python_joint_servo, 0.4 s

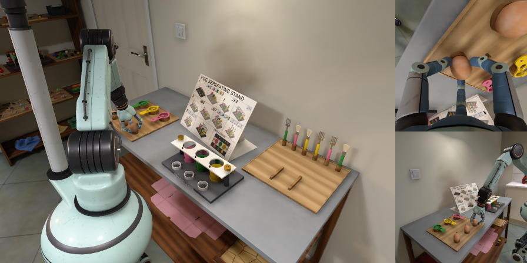R joints -56 47 96 -36 26 73, 356 459 863, 27 6 -96, 93 23 28, 39, tips 0 -28 147, 24 14 146, -23 13 146. Torso joints 309. Base. Camera -199 -613 1596, 58 60 -55, 71 -70 -2
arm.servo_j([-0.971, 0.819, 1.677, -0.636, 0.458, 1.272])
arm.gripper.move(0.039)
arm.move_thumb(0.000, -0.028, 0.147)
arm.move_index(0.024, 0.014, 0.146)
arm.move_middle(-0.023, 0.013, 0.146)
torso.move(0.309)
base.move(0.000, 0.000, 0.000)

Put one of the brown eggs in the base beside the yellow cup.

arm.servo_j([-0.961, 0.740, 1.728, -0.606, 0.478, 1.236])
arm.gripper.move(0.024)
arm.move_thumb(0.000, -0.021, 0.144)
arm.move_index(0.016, 0.009, 0.143)
arm.move_middle(-0.015, 0.009, 0.143)
